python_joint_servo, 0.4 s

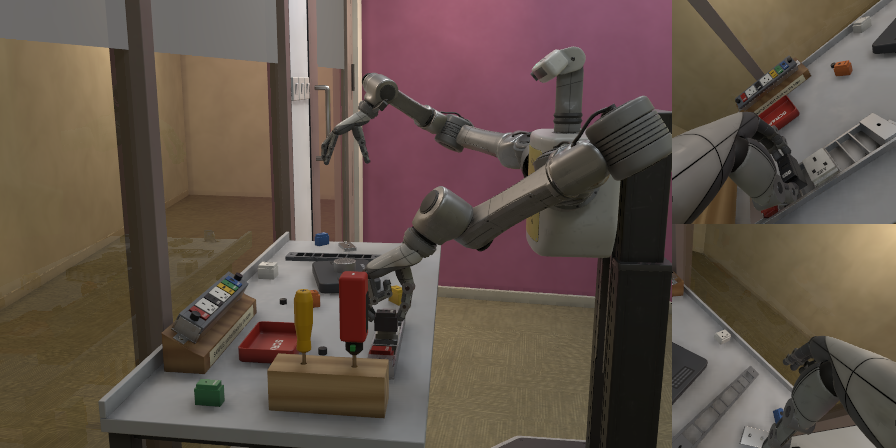R joints 69 73 -34 95 -101 86 -155, 633 -299 1094, 0 0 -100, 99 17 0, 104, tips 9 -10 133, 25 112 135, 7 113 135, -11 113 131. L joints 79 117 -110 143 36 -36 71, 444 448 885, 0 0 -100, -100 0 0, 40, tips 14 -22 134, 25 -78 135, 6 -78 135, -11 -47 60. Torso joints 619. Base. Camera 324 1680 1325, 17 -96 -21, -99 -17 -2
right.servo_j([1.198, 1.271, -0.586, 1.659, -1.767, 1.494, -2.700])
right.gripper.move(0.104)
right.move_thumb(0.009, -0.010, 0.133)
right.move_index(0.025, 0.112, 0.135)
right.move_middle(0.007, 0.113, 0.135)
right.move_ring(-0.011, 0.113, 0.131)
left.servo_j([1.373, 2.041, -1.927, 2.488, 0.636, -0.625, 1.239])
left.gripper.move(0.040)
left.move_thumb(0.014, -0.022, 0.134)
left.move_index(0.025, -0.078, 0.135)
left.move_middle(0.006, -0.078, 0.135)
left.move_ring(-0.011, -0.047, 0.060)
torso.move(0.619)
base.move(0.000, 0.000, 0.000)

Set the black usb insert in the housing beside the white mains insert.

left.servo_j([1.376, 1.961, -1.895, 2.507, 0.667, -0.806, 1.221])
left.gripper.move(0.025)
left.move_thumb(0.014, -0.040, 0.130)
left.move_index(0.025, -0.070, 0.133)
left.move_middle(0.006, -0.069, 0.132)
left.move_ring(-0.011, -0.046, 0.061)
